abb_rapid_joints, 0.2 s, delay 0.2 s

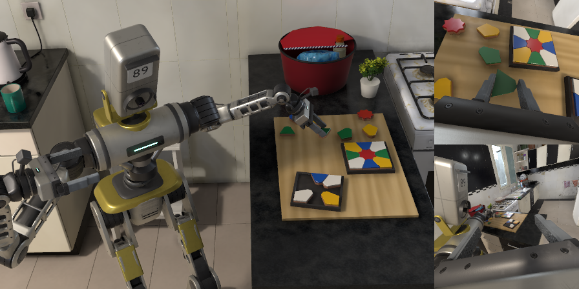R joints 64 49 0 100 -41 88 -21, 333 -217 1314, -4 99 -9, 100 5 3, 110. L joints -48 18 86 114 -124 68 -2, 78 678 901, 43 56 -71, 80 -61 0, 44. Torso joints 380. Base. Camera 1400 -374 2131, -72 34 -61, 47 88 -7
T_ROB_R: MoveAbsJ [64.4,49.3,-0.5,99.8,-40.6,88.2,-21.3], vmax, fine, tool0;
T_ROB_R: g_MoveTo 110.0;
T_ROB_L: MoveAbsJ [-47.7,17.8,85.7,113.6,-123.7,68.2,-1.7], vmax, fine, tool0;
T_ROB_L: g_MoveTo 44.2;
Set_torso [380.1];
Set_base [0.0,0.0,0.0];

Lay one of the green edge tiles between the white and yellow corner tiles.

T_ROB_R: MoveAbsJ [64.3,49.3,-0.4,99.8,-40.6,88.2,-21.4], vmax, fine, tool0;
T_ROB_L: MoveAbsJ [-49.1,20.8,84.6,112.7,-110.2,69.4,-17.2], vmax, fine, tool0;
T_ROB_L: g_MoveTo 33.1;
